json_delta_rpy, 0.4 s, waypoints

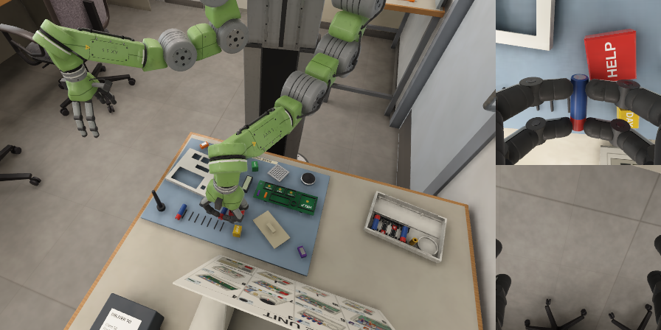R 336 -522 947, 0 0 -100, 99 11 0, 126, tips 18 -74 147, 18 74 147, -18 74 147, -18 -74 147. L 544 -77 850, -1 -11 -99, 18 98 -11, 9, tips 18 13 130, 18 -12 130, -18 -12 130, -18 13 130. Base. Camera 908 64 1579, -59 -11 -80, -18 98 0

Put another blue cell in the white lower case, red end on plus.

{"right": {"position": {"x": -0.1, "y": -0.2, "z": -0.4}, "rotation": {"roll": -0.1, "pitch": 0.0, "yaw": 0.0}, "middle": {"middle_x": 0.0, "middle_y": -0.1, "middle_z": 0.0}}, "left": {"position": {"x": -18.5, "y": 145.0, "z": 18.9}, "rotation": {"roll": 0.3, "pitch": 0.5, "yaw": -2.3}, "grip": 0.00, "thumb": {"thumb_x": 0.0, "thumb_y": -4.0, "thumb_z": -2.7}, "index": {"index_x": 0.0, "index_y": 7.8, "index_z": -4.1}, "middle": {"middle_x": 0.0, "middle_y": 7.7, "middle_z": -4.1}, "ring": {"ring_x": 0.0, "ring_y": -8.1, "ring_z": -4.2}}}
